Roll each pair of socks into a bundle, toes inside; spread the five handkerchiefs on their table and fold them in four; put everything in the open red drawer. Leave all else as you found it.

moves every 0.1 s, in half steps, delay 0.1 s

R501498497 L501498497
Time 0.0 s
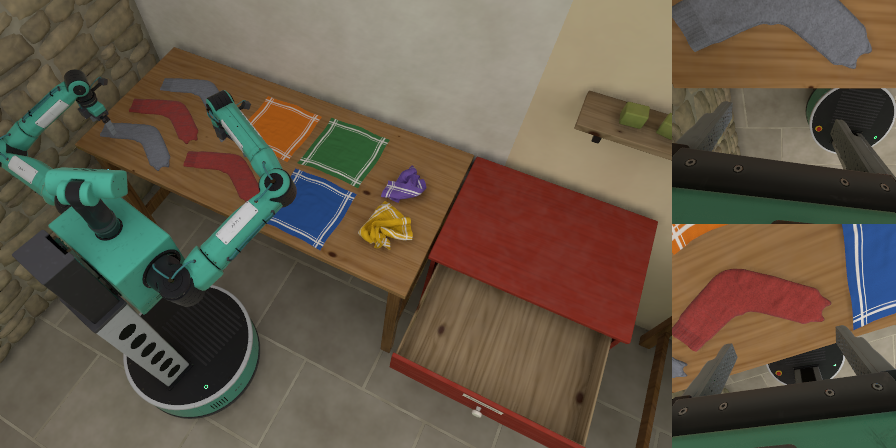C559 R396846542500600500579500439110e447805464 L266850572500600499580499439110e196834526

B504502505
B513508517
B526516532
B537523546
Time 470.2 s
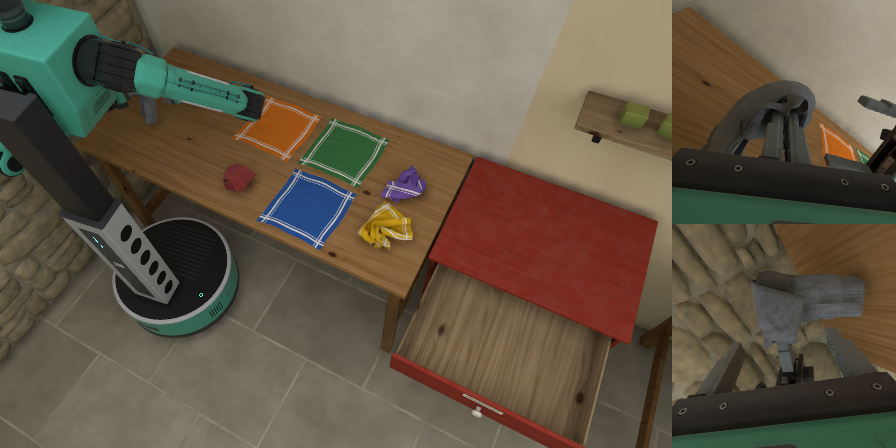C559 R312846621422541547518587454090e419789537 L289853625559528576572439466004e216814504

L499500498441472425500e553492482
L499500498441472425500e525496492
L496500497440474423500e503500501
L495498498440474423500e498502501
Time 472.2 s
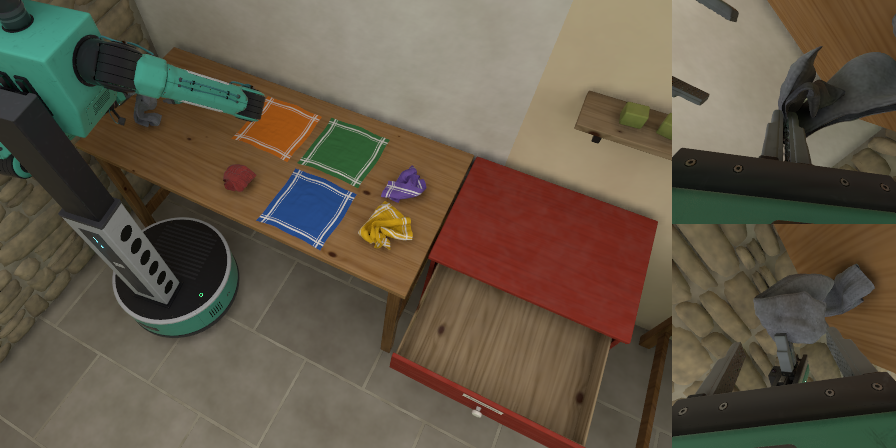C559 R312846621422541547518587454090e419789537 L290854625559528576432567529004e228812499

hold
hold
L497500499
hold
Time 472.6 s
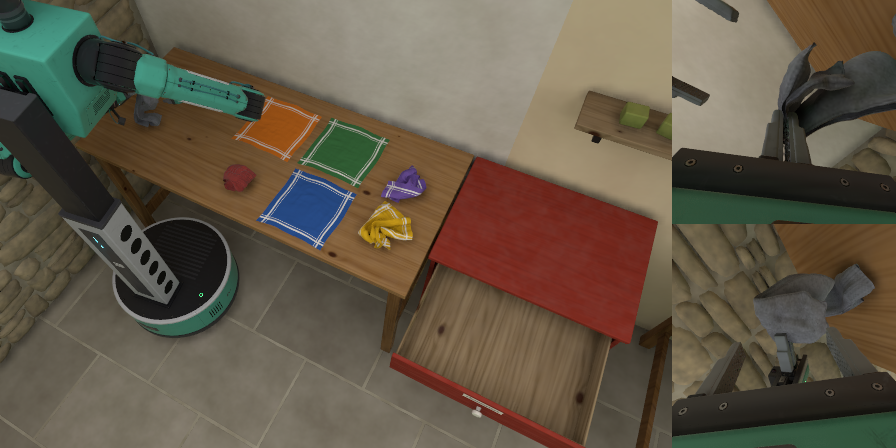C559 R312846621422541547518587454090e419789537 L290853625559528575432567529004e228812499

hold
hold
hold
hold
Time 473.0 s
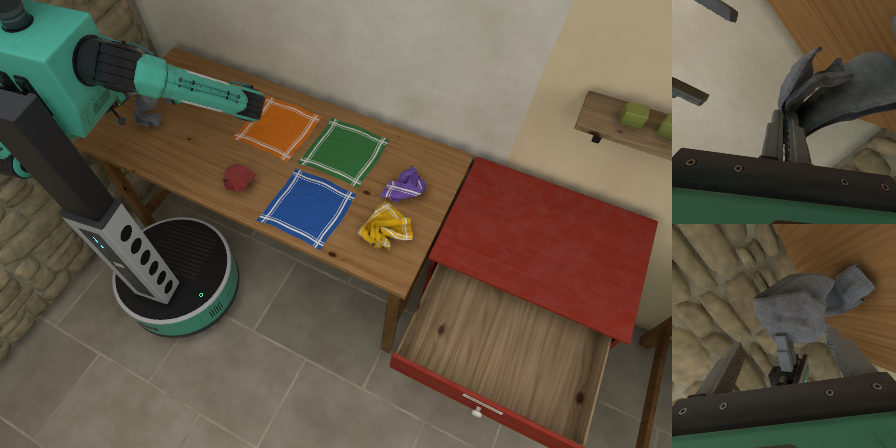C559 R312846621422541547518587454090e419789537 L290854625560528575432567529004e228812499

hold
hold
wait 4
R491492505495496494497e511456557
R490484507489494488500e517430586
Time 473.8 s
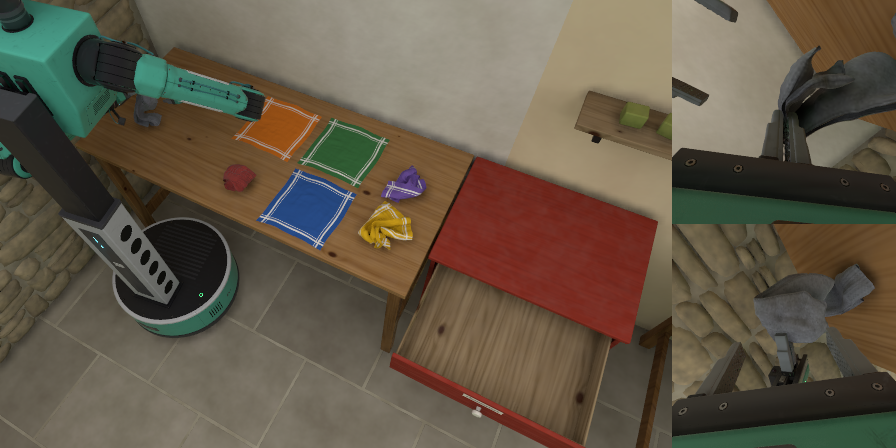C559 R312846621422541547518587454090e419789537 L290854625560528575432567529004e228812499

R495482512487494484500e507462548
R491484513486492480500e492498520
R488480515483492475495
R487478518480492474500
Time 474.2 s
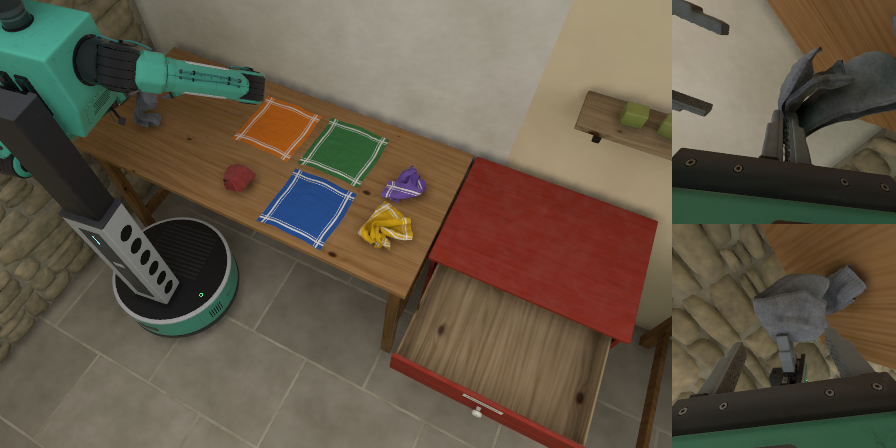C559 R310844623425553539530580447087e420782548 L290854625560528575432567529004e228812499

R485484519480490474500
R483490520479490472500
R482494518479490472495
R480498514480490474500
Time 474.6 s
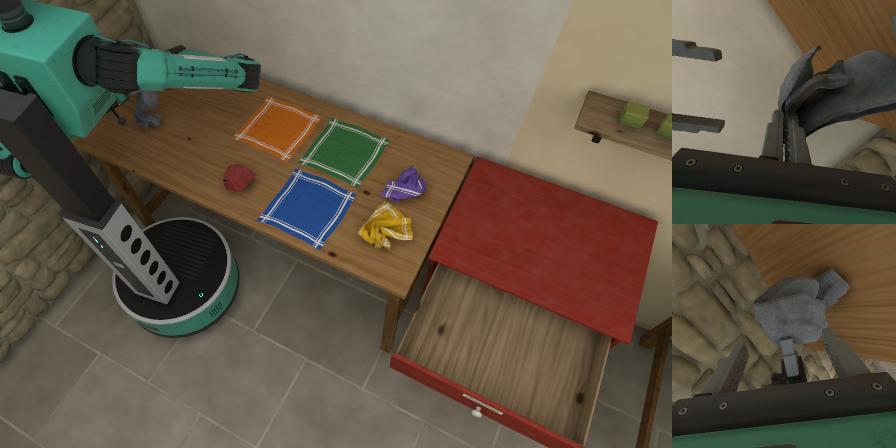C559 R308840628435572524548563439082e415777561 L290854625559528575432567529004e228812499

R480502513480490474500
R478504514480490474500
R474502515480490474495
R472504516480490474500
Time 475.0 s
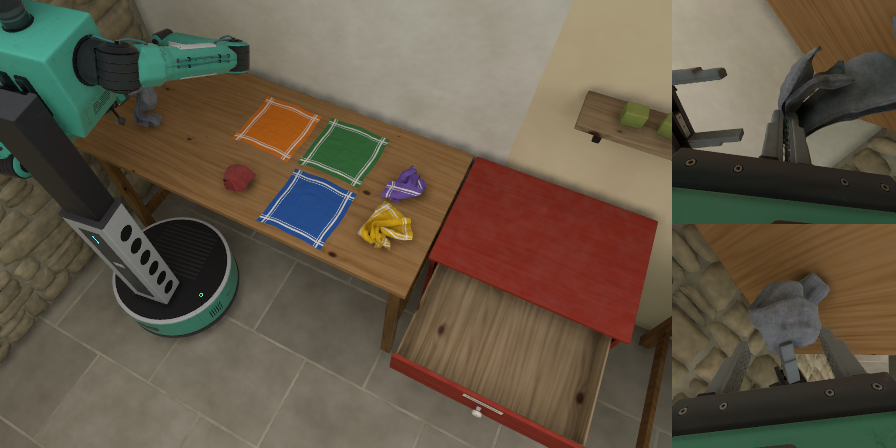C559 R303841631450586508563543435077e406772576 L290854625559528575432567529004e228812499

R472506516479490472500
R472506516479492472500
R472506516480492474500
R480506508486492482500
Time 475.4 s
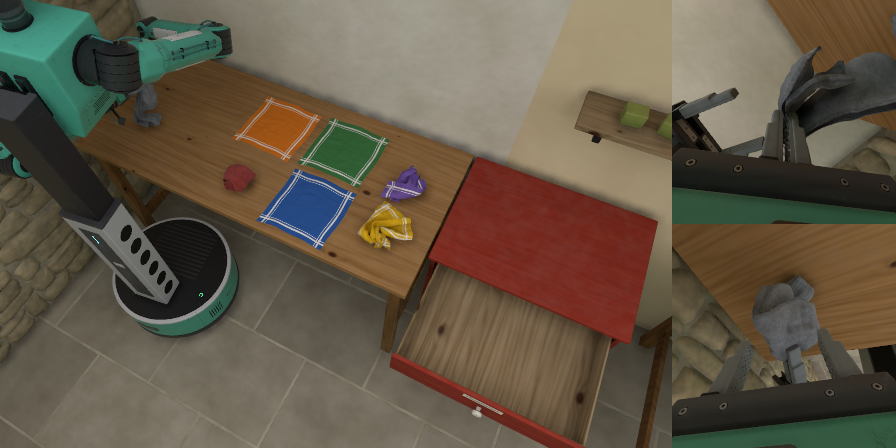C559 R297842635468594490574518435072e389767590 L289854625559528575432567529004e228812499

R490500503495496494497
hold
hold
hold
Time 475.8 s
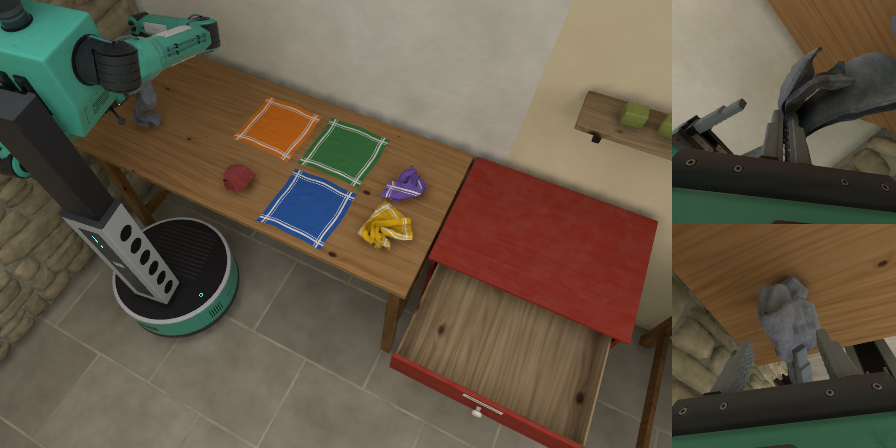C559 R294843637476596483577508437069e381766594 L289854625560528575432567529004e228812499

hold
hold
L499498498
hold
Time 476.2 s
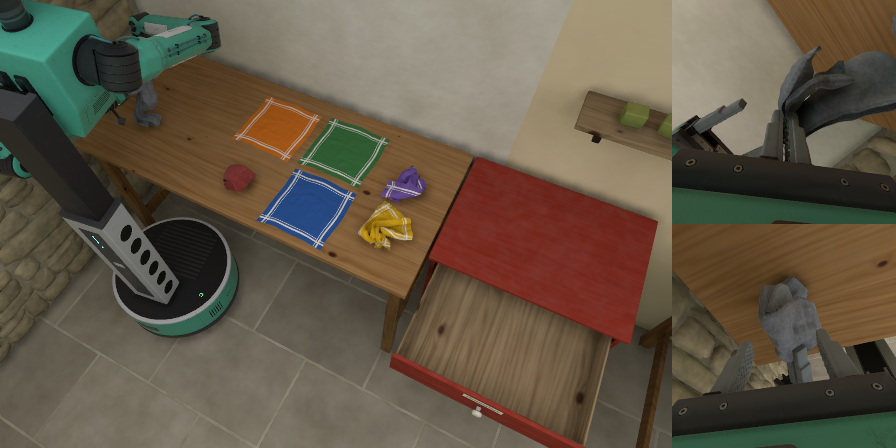C559 R295843637476596483577508437069e381766594 L289854625560528575432567529004e228812499

hold
hold
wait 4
R498502496502500499503
R495516494
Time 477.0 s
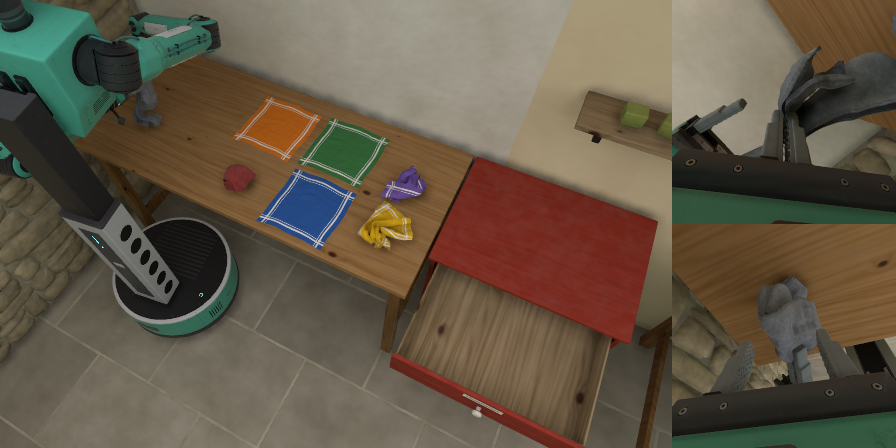C559 R295843637476596483577508437069e381766594 L289854625560528575432567529004e228812499

R489532492500500500503
R487538491
R485540492
R487540491
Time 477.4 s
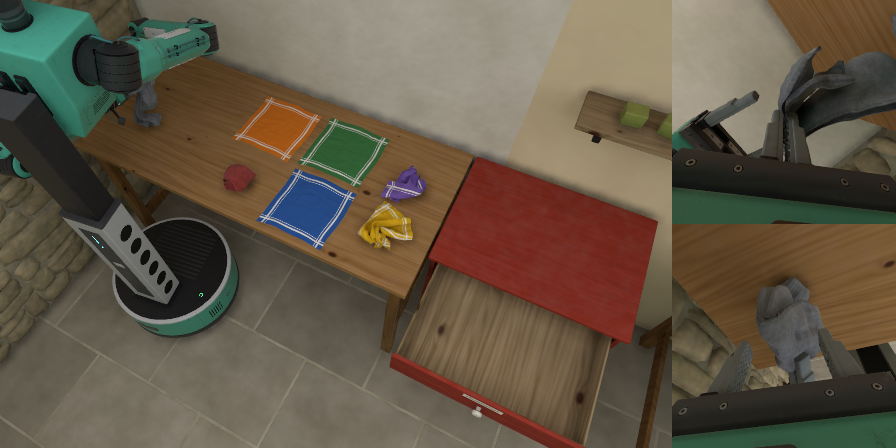C559 R293849636476596483577508437073e379769593 L289854625560528575432567529004e228812499

R487540491500500500503
R487540491
R489536492
R492522493
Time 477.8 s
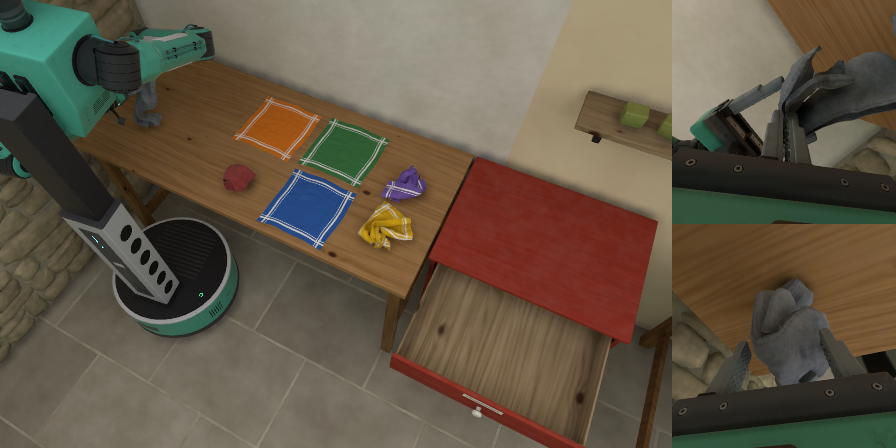C559 R290858635476596483577508437076e374774592 L289854625560528575432567529004e228812499

hold
hold
R502498499502500499494
hold
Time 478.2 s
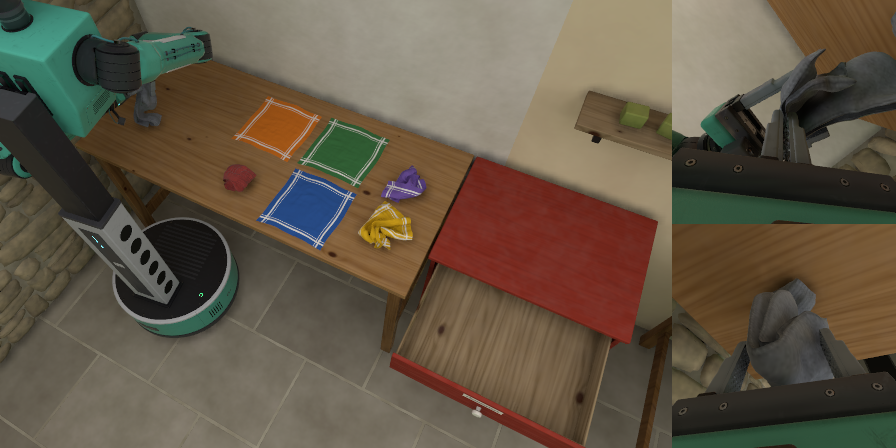C559 R289861634476596483577508437076e372776592 L289853625560528575432567529004e228812499

R499498498500500500494
hold
hold
R501498497500500500494
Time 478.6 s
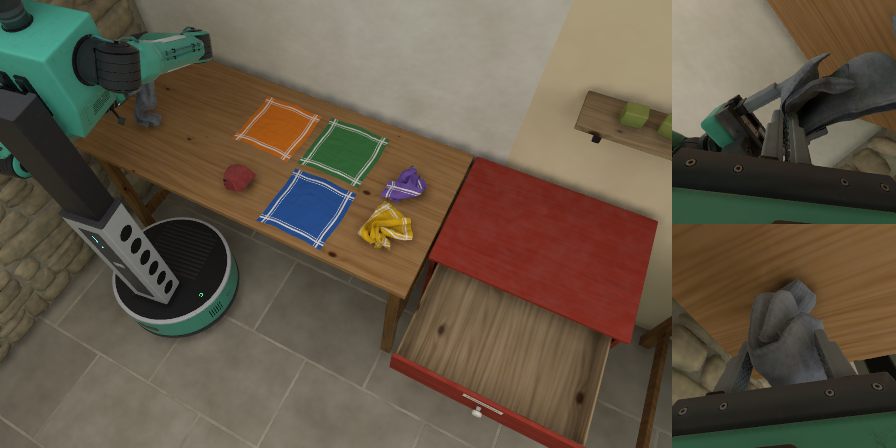C559 R289861634476596483577508437065e372776592 L289854625560528575432567529004e228812499

hold
R501498497500500500494
hold
R501498497500500500494
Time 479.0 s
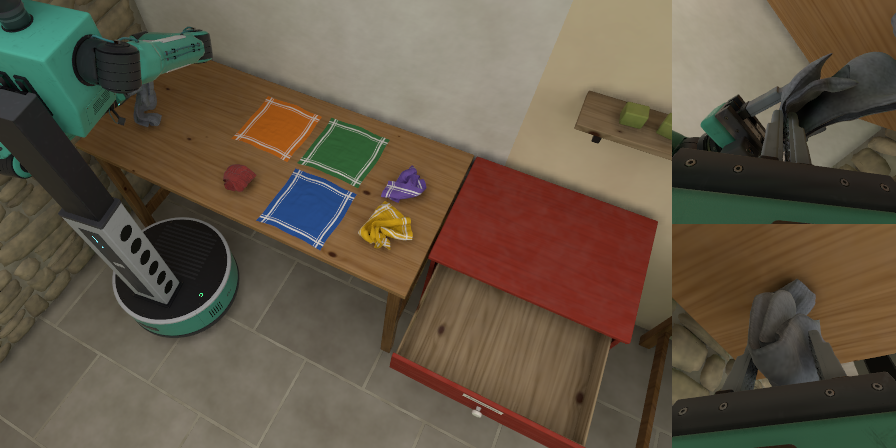C559 R289861634476596483577508437053e372776592 L289853625560528575432567529004e228812499

hold
R499498498500500500494
hold
R499498498500500500497
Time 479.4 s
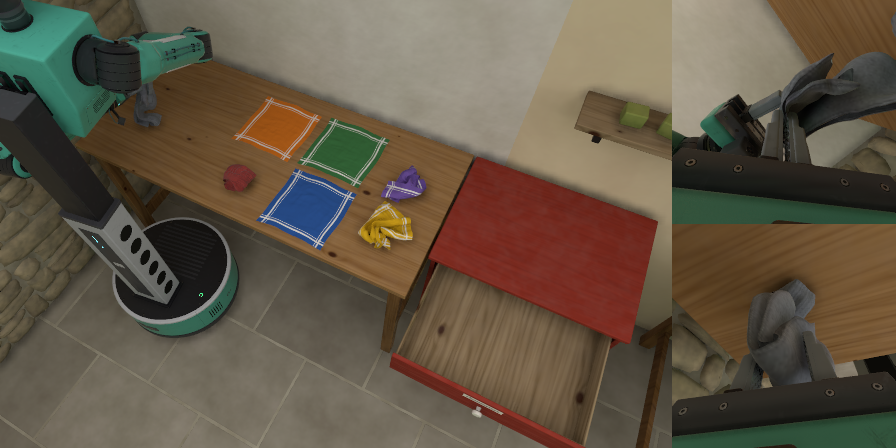C559 R289861634476596483577508437041e372776592 L289854625560528575432567529004e228812499

R501498497500500500494
R501498497500500500494
R501498497502500499494
R499498498503500501494
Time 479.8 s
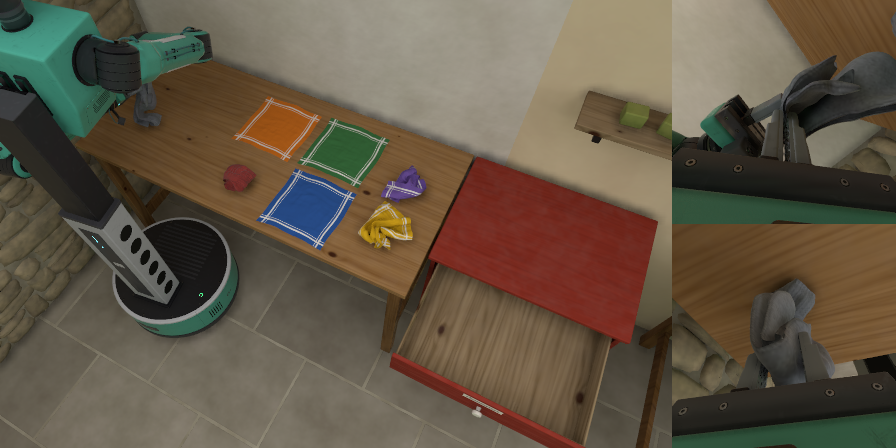C559 R289861634476596483577508437032e372776592 L289854625560528575432567529004e228812499

R500498500501500502495
hold
hold
R500498496500500500494
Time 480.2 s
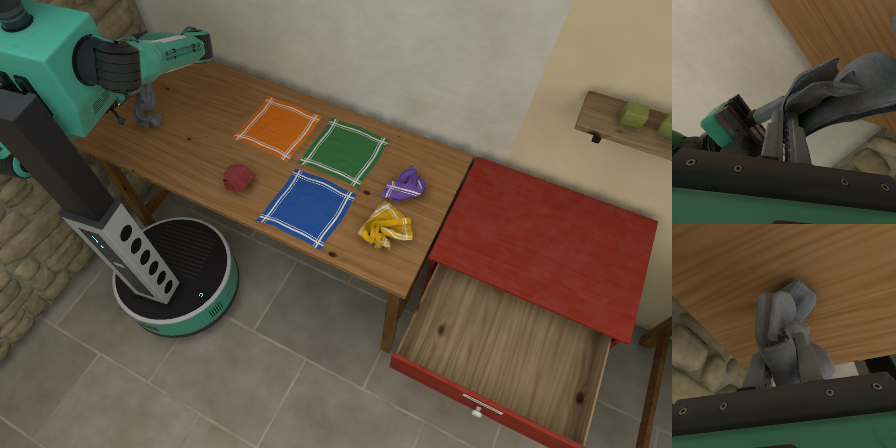C559 R289861634476596484577509437024e373776592 L289853625560528575432567529004e228812499

hold
R501500497500500500494
hold
R499498498
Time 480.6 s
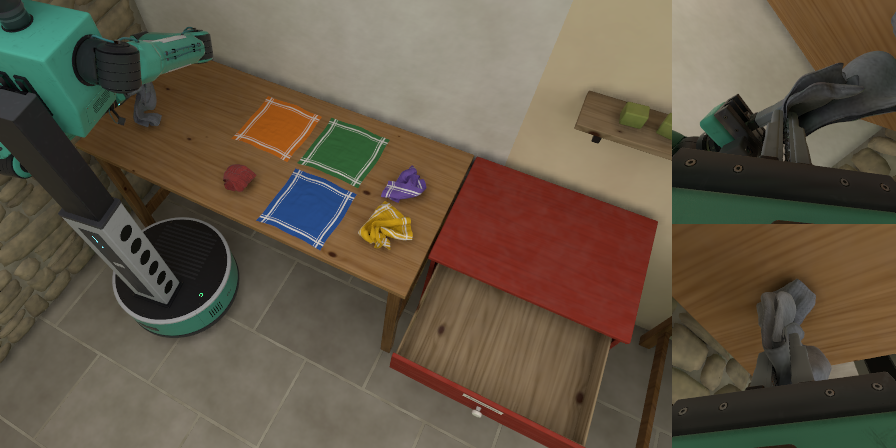C559 R289861634476596483577509437012e373776592 L289853625559528575432567529004e228812499

R499498498500500500496
hold
R499498498500500500497
hold
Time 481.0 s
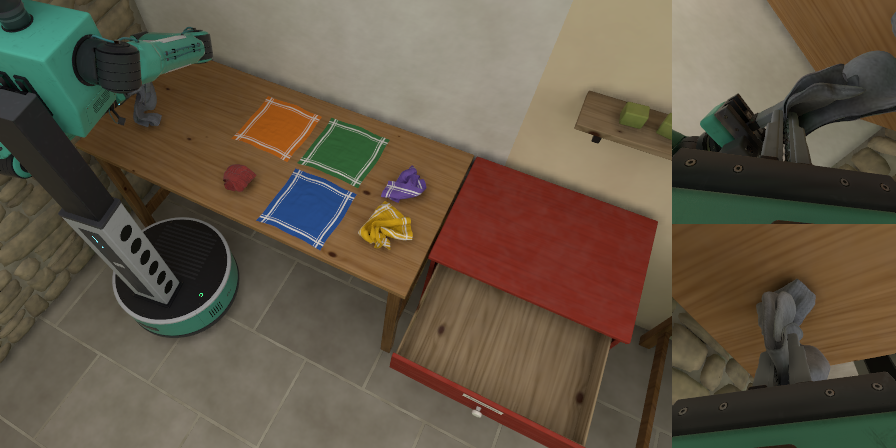C559 R289861634476596483577508437009e373776592 L289854625559528576432567529004e228812499

hold
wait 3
L502500495507504510510
L502500495514508520516
R501498497502502499497 L500502496519510524500
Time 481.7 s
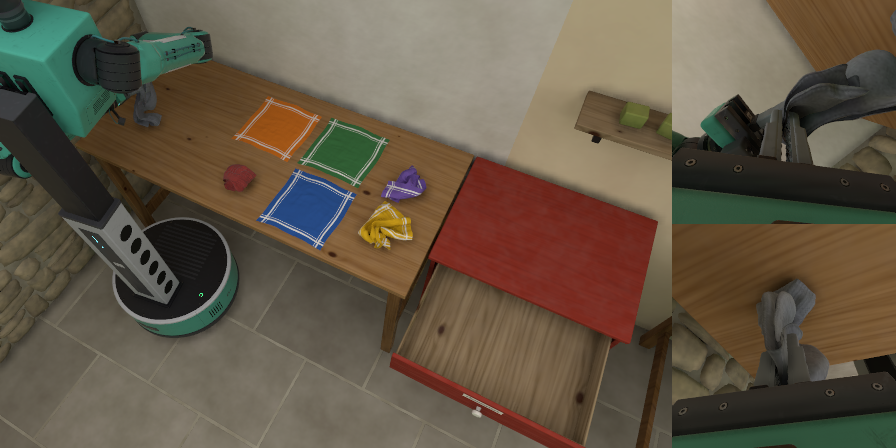C559 R289861634476596483577508437008e372776592 L290854625559528576430565531014e227812499

R501498497502502499504 L501502497519508524500
R501498497500500500500 L501504497518508522500
L501508497516508519500
L501512497515506517500
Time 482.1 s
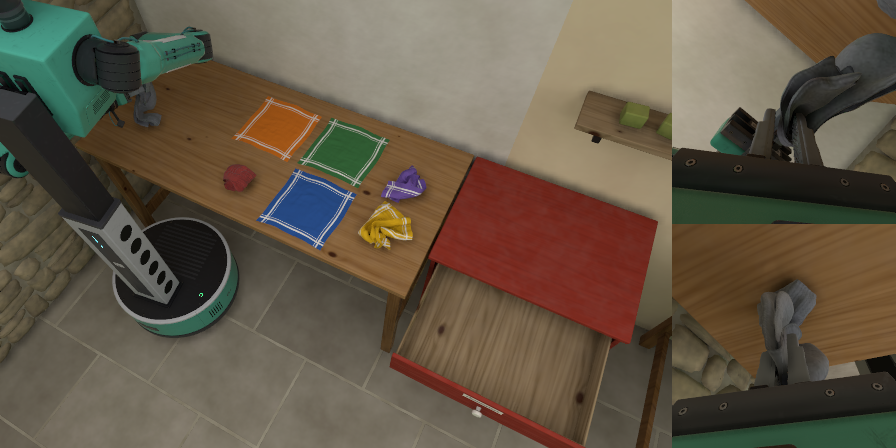C559 R289861634476596484577508436007e373776592 L290854624559528575423546544020e221813501

L500514500514506518500
R499498498 L500516500514506518500
L504518498514506518503
L502522499514506518500
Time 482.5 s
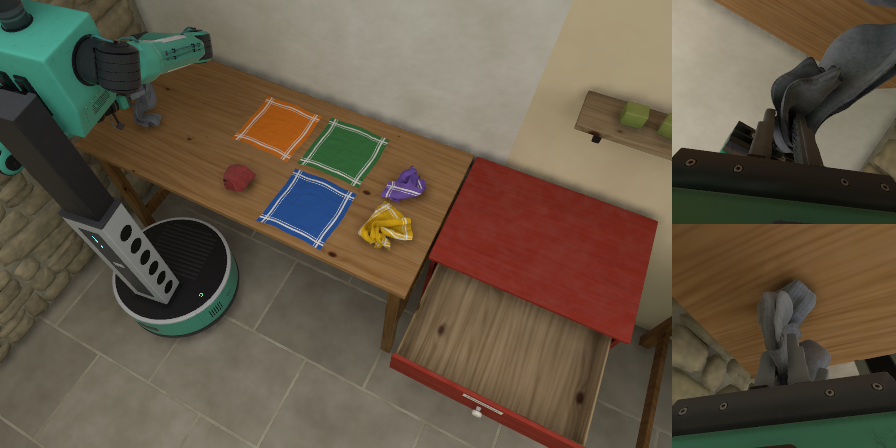C559 R289861634476596484577508436007e373776592 L290858624559528575420530552020e212815507

L502524499513506516500
L500514500510504511500
L499506498
hold
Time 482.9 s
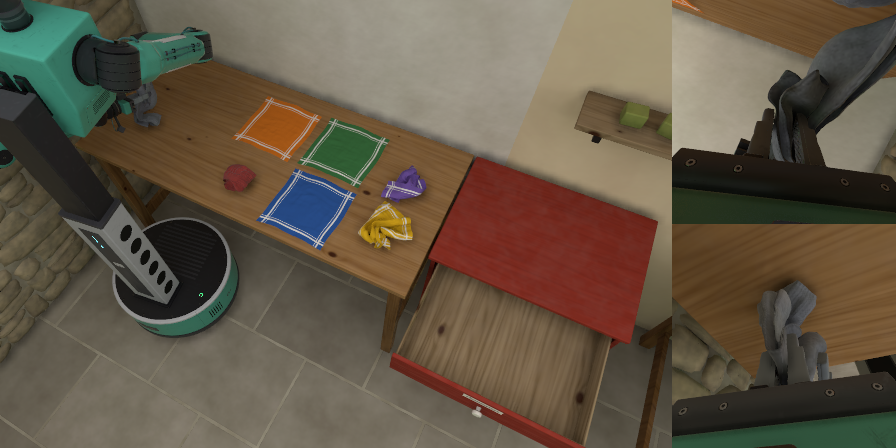C559 R289861634476596484577508436007e373776592 L290862625559528576419516557022e201816516

hold
hold
hold
hold
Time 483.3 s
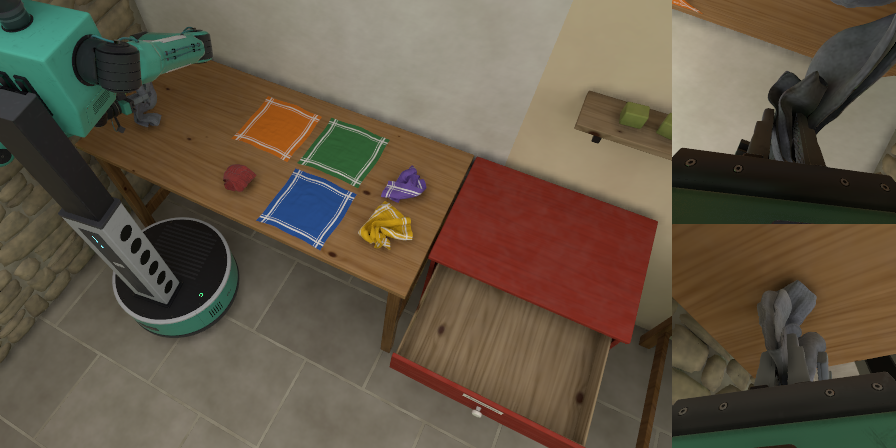C559 R289861634476596484577508436007e372776592 L290862625559528576420516557022e200816516

L502506499501502502500
L502512499503502505500
L502516499505502506500
L501516497505502506497
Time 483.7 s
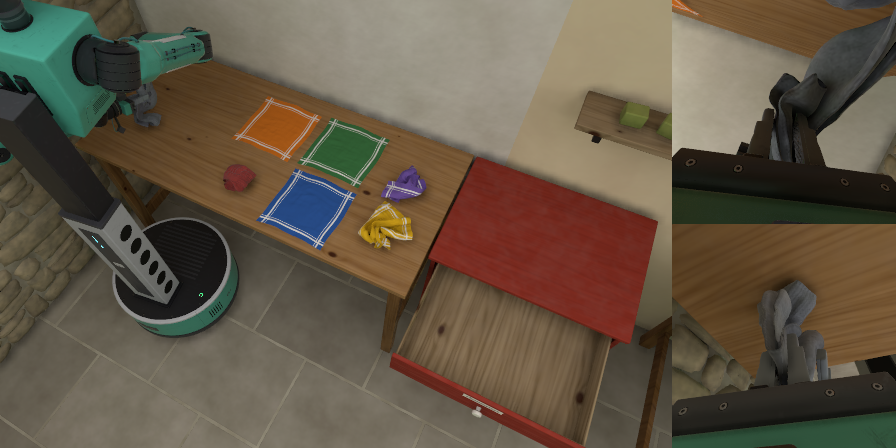C559 R289861634476596484577508436007e373776592 L290863625559528575420514558022e199816518

L499516498504502507500
L501516497503502505500
L502514499505504504500
L500512500505504506500
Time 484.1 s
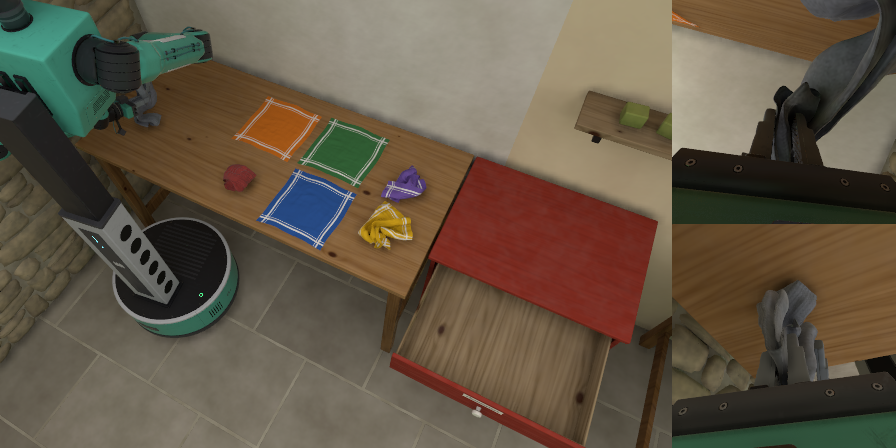C559 R289861634476596484577508436007e372776592 L289867625559528576420508560019e195816524

L500508500
hold
hold
hold
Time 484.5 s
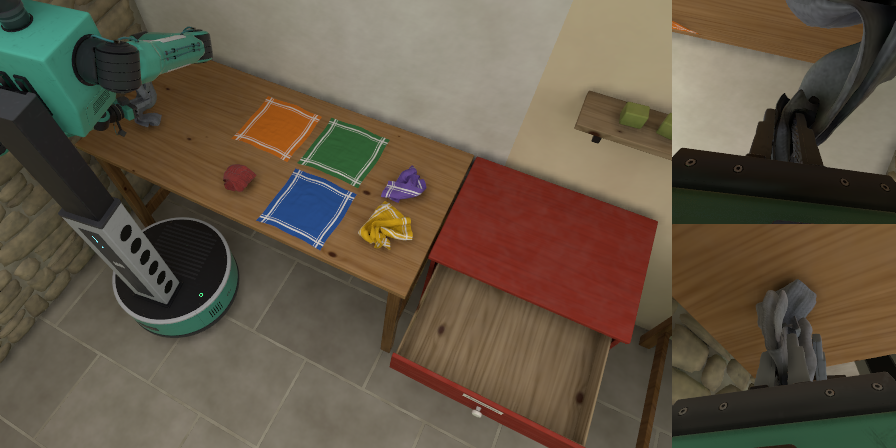C559 R289861634476596484577508436007e373776592 L289869625560528575421504561019e193816528

hold
L502498499
L505496502
L505494502
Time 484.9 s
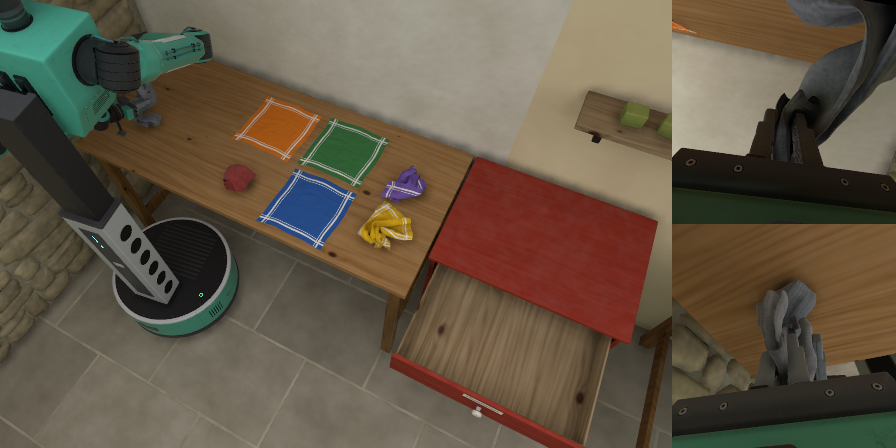C559 R289861634476596484577508436007e373776592 L290869625560528575421504561019e193816527

L504494503
L503496501
hold
hold
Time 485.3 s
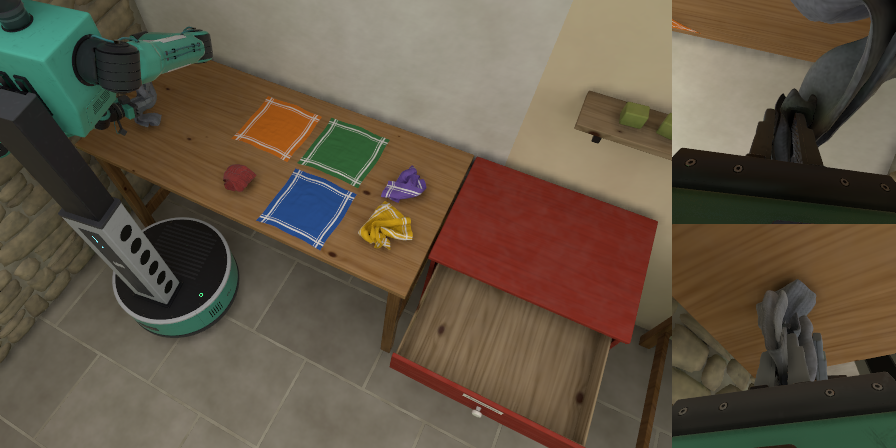C559 R289861634476596484577508436007e373776592 L290868626560528575421504561019e194817526

L502498499500500500494
hold
L501498497
hold
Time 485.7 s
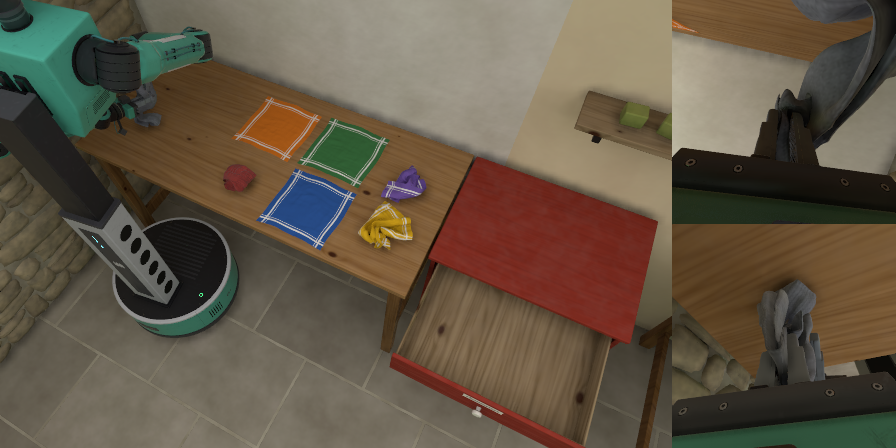C559 R289861634476596484577508436007e373776592 L290868626560528575421505561014e195817526

L501498497500500500495
hold
hold
L501498497501500502493
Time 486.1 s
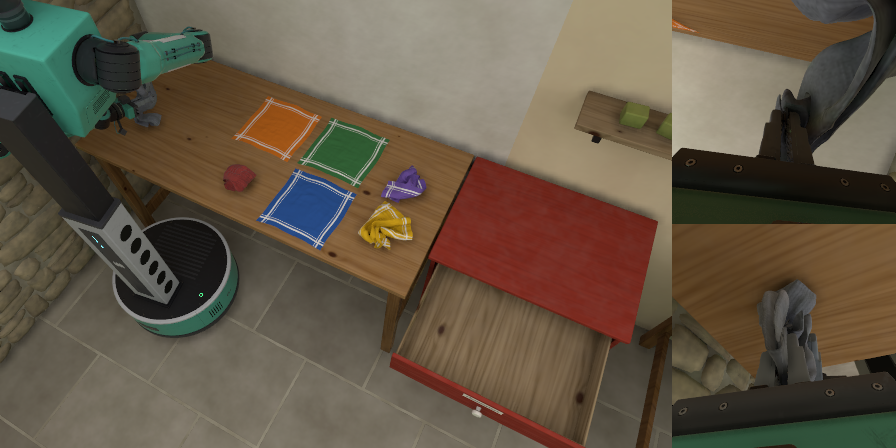C559 R289861634476596484577508436007e373776592 L290868626560528575421505561007e195817526

hold
hold
hold
R501498497500500500515
hold
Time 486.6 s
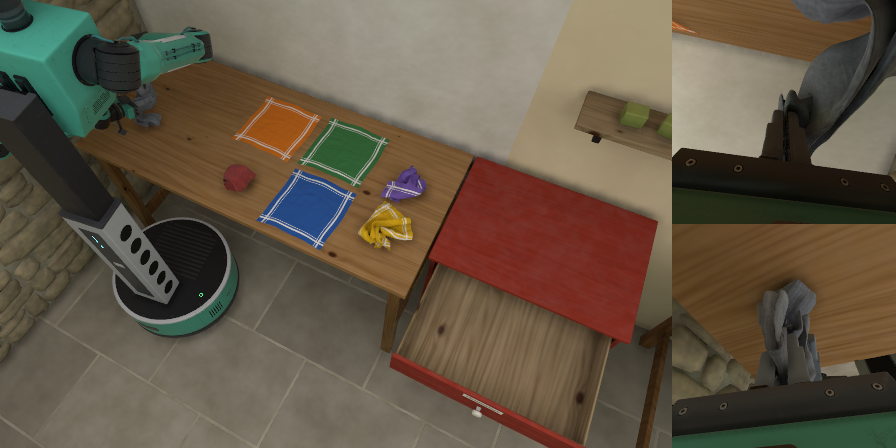C559 R289861634476596484577508436007e373776592 L290868626559528575421504561004e196817525

hold
R503500496
R503500496500500500517
hold
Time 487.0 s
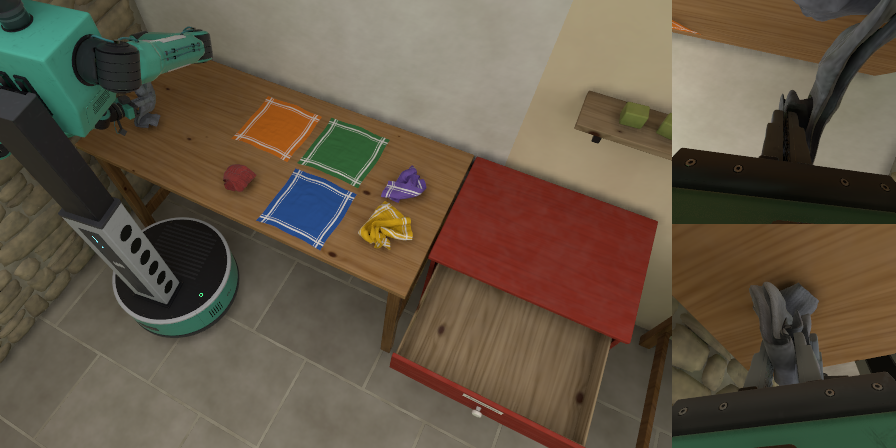C559 R288861634476596484577509436022e372776592 L290868625560528575421504561004e196817525

R502500495500500500516
hold
R501498497500500500505
R504486500
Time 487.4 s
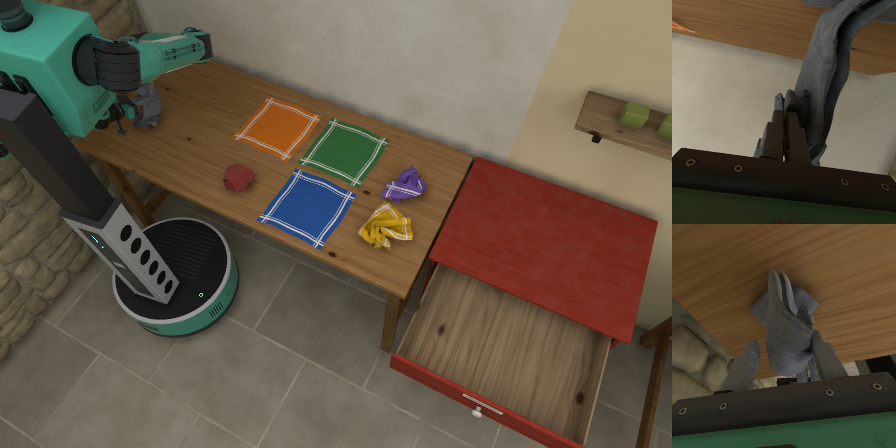C559 R289861634476596484577509436055e373776592 L290868626560528575421504561004e196817525

R506470504500500500505
R511454508
R513440509500500500505
R515440508
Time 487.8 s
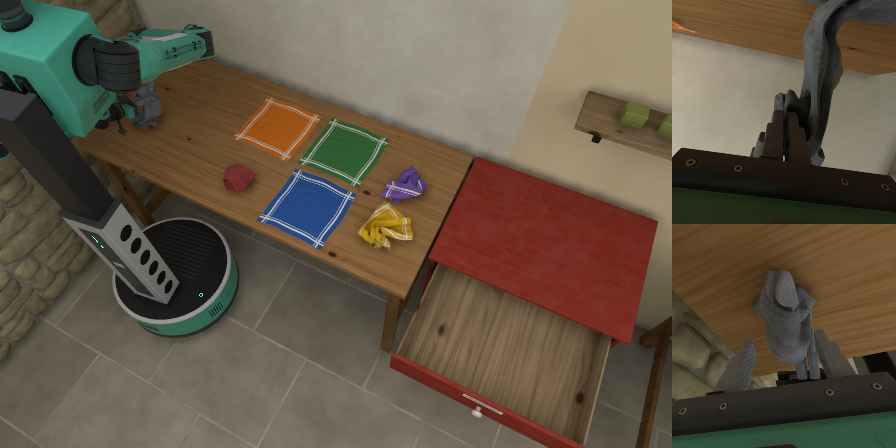C559 R290856635476596484577508436065e375773593 L290868626560528575421504561004e196817525

R515452503500500500503
R513472498504502507500
R511488495508506516504
R516496492511508521500
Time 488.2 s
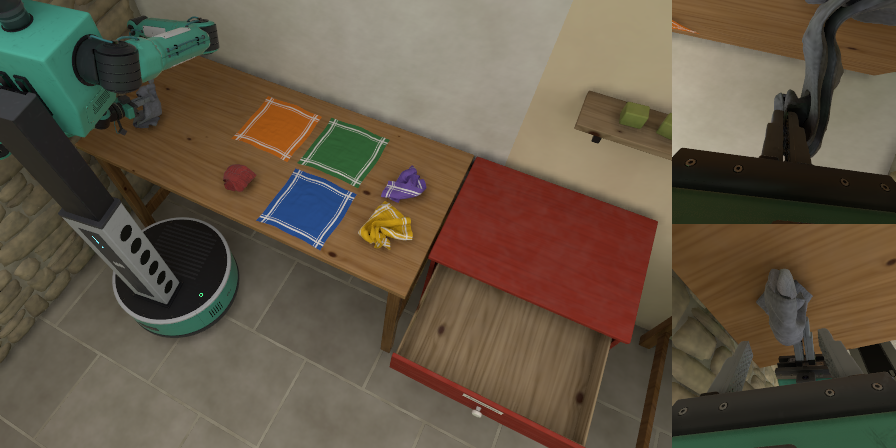C559 R293846637474595485576511436073e381768593 L290868626560528575421504561004e196817525

R520498487514508522503
R526498485514508522500 L502496499505502504500
R528496481514508522503 L500494500510504511500
R532496479512508523500 L499490498513506516500
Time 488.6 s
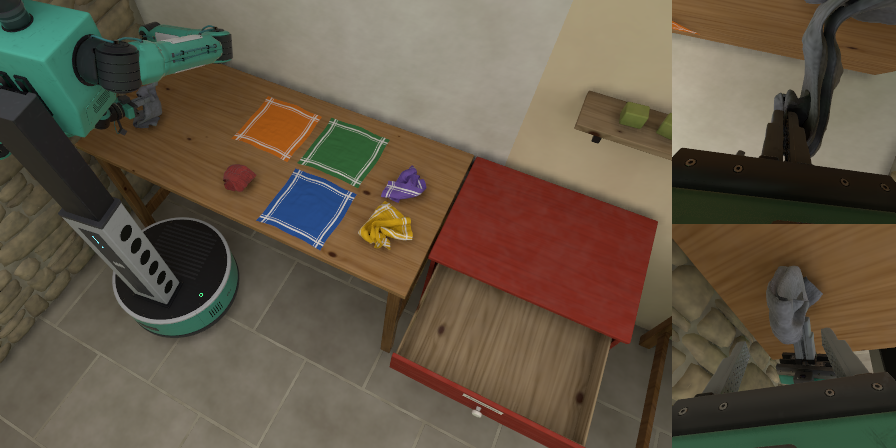C559 R296845635460592494570526434080e393772585 L290868626560528575421503561004e196817525

R537498476512508523504 L499484498514506518500
R543498474514510522500 L500478500514506520500
R548498471514510522503 L500474500514506520500
R551498467512508523500 L500472500514506518500
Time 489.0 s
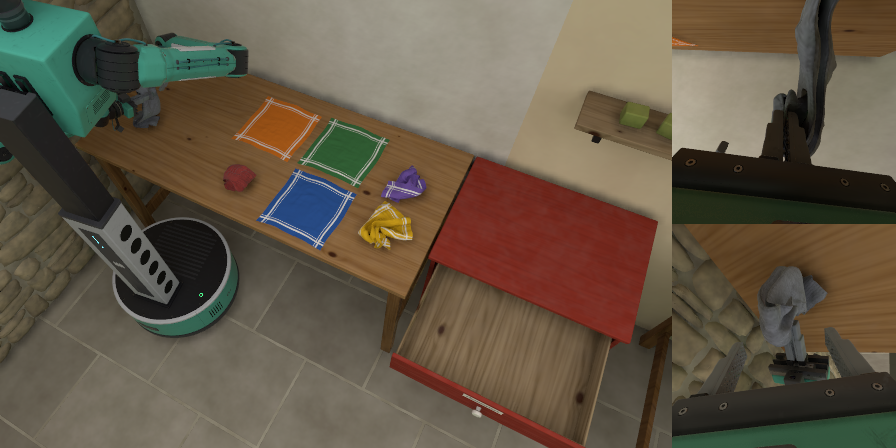C559 R305845630444582508558546433087e408776571 L290865626560529575425486565004e201817518

R551498467511508521500 L498470501514506518500
R535500476509506513500 L496470502514506518500
R512498489505502506500 L496470502514504518500
L495478503508502512500
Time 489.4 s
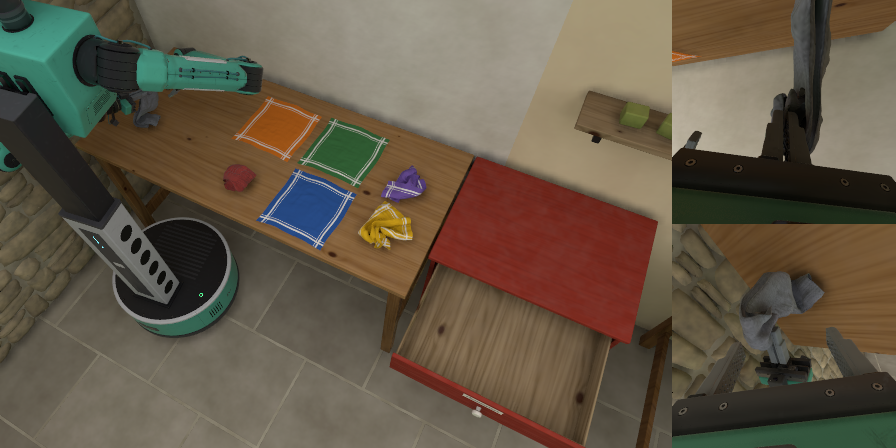C559 R316845624433572518547559434090e419778555 L291859627559529575432470566004e210816510

L496490502505502504500
hold
hold
hold
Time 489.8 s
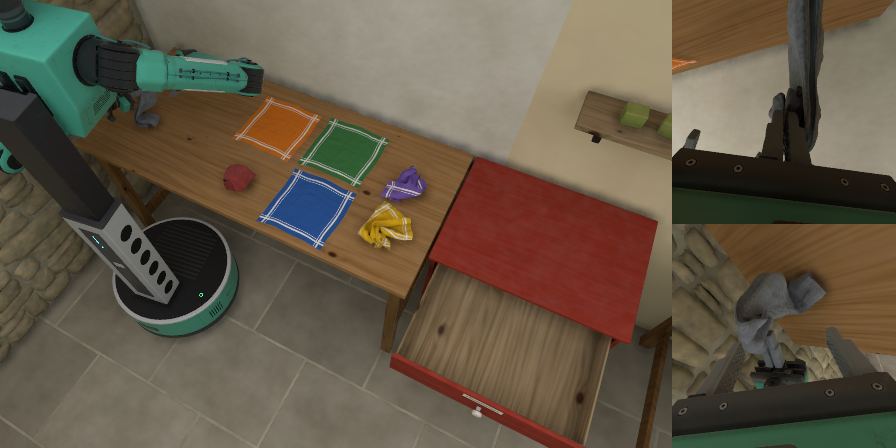C559 R316845624432571518546560435090e419779555 L290856627559529575434463566004e213816508

hold
hold
hold
hold
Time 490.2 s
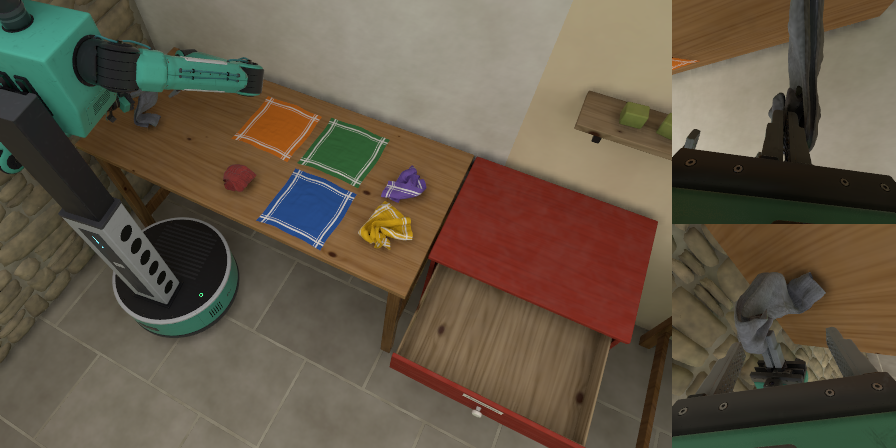C559 R316845624432571518546560435090e419779555 L290856627559529575434463566004e213816508

hold
L499498498525512532500
L499498498551524564500
L499498498559528575500
L497500499559528575500
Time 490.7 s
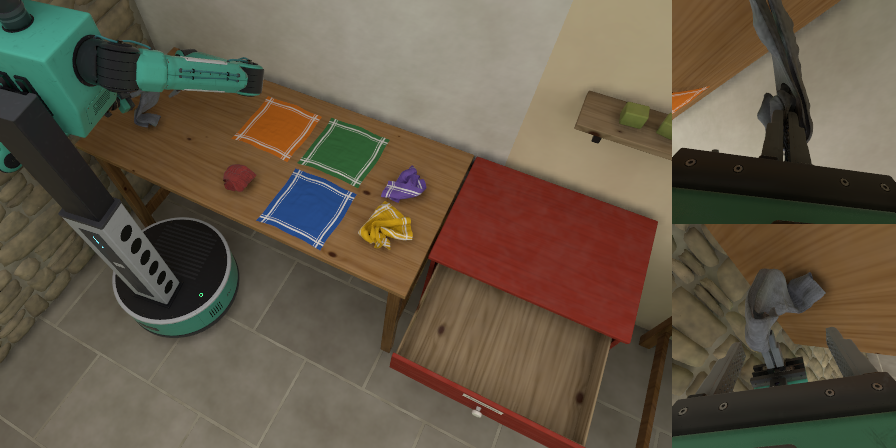C559 R316845624432571518546560435090e419779555 L290856627559529575458431559004e210816510

L499498498559528575500
L499498498560530577500
L499498498559530575500
L499500498561528575500
